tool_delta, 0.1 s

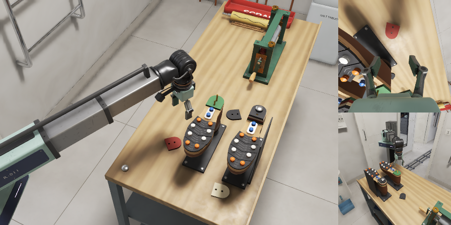R 36 1043 926, 0 100 0, -57 0 82, 71. Base. Camera 1210, -1 75 66, 100 1 0

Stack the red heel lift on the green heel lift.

R539497571499500524500 B500500500
